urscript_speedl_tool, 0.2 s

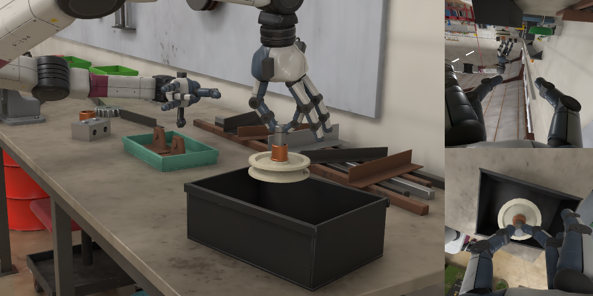R 105 243 1114, 7 99 14, 89 0 -45, 9, tips 0 -15 144, 23 78 145, 0 12 146, -23 78 145. L -47 279 1608, 50 -6 -86, 87 1 50, 56, tips 0 38 145, 23 -103 129, 0 -36 146, -23 -102 130. Camera 470, 0 25 97, 100 -1 0

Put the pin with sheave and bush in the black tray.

speedl(in_tool([-0.011, -0.002, 0.054, 0.00, 0.00, 0.00]), a=5) # right
rq_move(255) # right
set_thumb([0.000, 0.000, 0.000]) # right
set_index([0.000, 0.000, 0.000]) # right
set_middle([0.000, 0.000, 0.000]) # right
set_ring([0.000, 0.000, 0.000]) # right
speedl(in_tool([0.000, 0.000, 0.000, 0.00, 0.00, 0.00]), a=5) # left
rq_move(141) # left
set_thumb([0.000, 0.000, 0.000]) # left
set_index([0.000, 0.000, 0.000]) # left
set_middle([0.000, 0.000, 0.000]) # left
set_ring([0.000, 0.000, 0.000]) # left
